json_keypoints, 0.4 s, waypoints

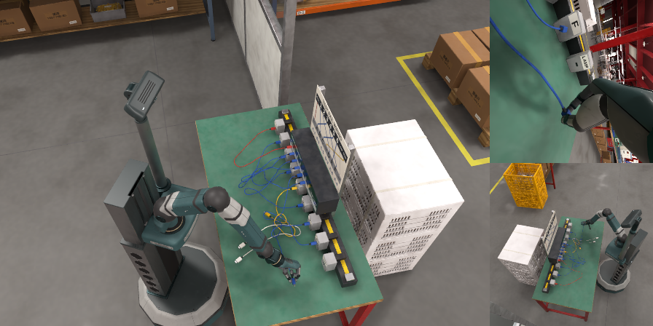R 661 -44 51, 25 -42 -87, 87 50 1, 0, tips 15 37 124, 16 60 126, 7 44 64. Base. Camera 702 -775 1874, -20 57 -80, 95 30 -2
{"arm": {"points": [631.1, 7.1, 155.2, 652.4, -48.5, 50.6, 669.7, -38.6, 50.7], "thumb": [15.0, 37.3, 124.1], "index": [15.5, 59.7, 125.7], "middle": [6.5, 44.2, 63.9]}, "base": [0.0, 0.0, 0.000]}

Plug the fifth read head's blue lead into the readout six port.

{"arm": {"points": [594.7, -22.8, 180.0, 596.8, -63.1, 66.5, 615.9, -57.1, 66.5], "thumb": [17.1, 55.7, 117.2], "index": [18.9, 39.8, 117.7], "middle": [6.5, 45.2, 61.9]}}
